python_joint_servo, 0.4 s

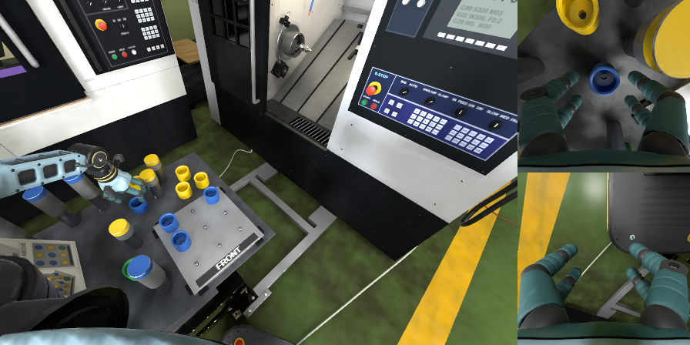R joints 9 16 -114 33 6 -15 17, 87 -234 509, 0 0 -100, 0 100 0, 63, tips 19 -40 131, 19 40 131, -19 40 131, -19 -40 131. L joints 76 86 -108 81 -88 50 -74, 399 579 903, 14 5 -99, 36 -93 0, 60, tips 19 38 131, 19 -38 131, -19 -38 131, -19 38 131. Torso joints 811. Base. Head 17 49. Camera 127 25 1508, 63 19 -75, 30 -96 0
right.servo_j([0.149, 0.271, -1.990, 0.567, 0.111, -0.261, 0.296])
right.gripper.move(0.063)
right.move_thumb(0.019, -0.040, 0.131)
right.move_index(0.019, 0.040, 0.131)
right.move_middle(-0.019, 0.040, 0.131)
right.move_ring(-0.019, -0.040, 0.131)
left.servo_j([1.319, 1.505, -1.876, 1.407, -1.535, 0.872, -1.292])
left.gripper.move(0.060)
left.move_thumb(0.019, 0.038, 0.131)
left.move_index(0.019, -0.038, 0.131)
left.move_middle(-0.019, -0.038, 0.131)
left.move_ring(-0.019, 0.038, 0.131)
torso.move(0.811)
base.move(0.000, 0.000, 0.000)
head.move(0.300, 0.850)

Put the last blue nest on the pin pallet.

right.servo_j([0.149, 0.271, -1.990, 0.567, 0.112, -0.262, 0.295])
right.move_thumb(0.019, -0.039, 0.131)
left.servo_j([1.312, 1.500, -1.881, 1.408, -1.541, 0.858, -1.282])
left.move_thumb(0.019, 0.039, 0.131)
left.move_ring(-0.019, 0.039, 0.131)
